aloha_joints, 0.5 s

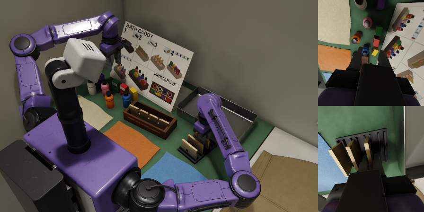R joints 81 46 103 103 -53 -121 15, 502 -178 52, 0 0 -100, 99 -14 0, 18. L joints 143 54 47 94 82 112 -98, 504 326 202, 0 0 -100, 100 -2 0, 45. Torso joints 611. Base. Camera -251 -552 1062, 55 45 -70, 63 -78 0
[2.496, 0.937, 0.826, 1.638, 1.428, 1.957, -1.717, 0.48, 1.412, 0.802, 1.797, 1.791, -0.930, -2.114, 0.270, 0.19, 0.611, 0.000, 0.000, 0.000]

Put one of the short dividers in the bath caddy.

[2.496, 0.937, 0.826, 1.638, 1.428, 1.957, -1.717, 0.48, 1.425, 0.801, 1.794, 1.789, -0.916, -2.121, 0.275, 0.19, 0.611, 0.000, 0.000, 0.000]
